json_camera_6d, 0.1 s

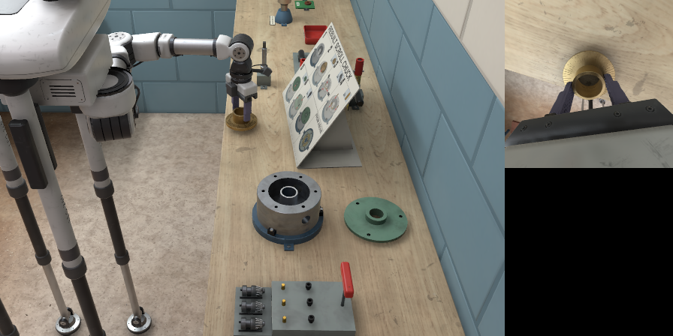R -35 -176 1657, -1 78 63, 55 53 -64, 56. Base. Camera 957, 0 -78 -63
{"arm": {"position": [-0.035, -0.176, 1.657], "rotation": [0.835, -0.340, 0.433, 0.550, 0.531, -0.645], "gripper": 0.056}, "base": [0.000, 0.000, 0.000]}

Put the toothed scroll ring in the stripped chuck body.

{"arm": {"position": [-0.027, -0.190, 1.611], "rotation": [0.857, -0.319, 0.403, 0.515, 0.543, -0.664], "gripper": 0.040}, "base": [0.000, 0.000, 0.000]}
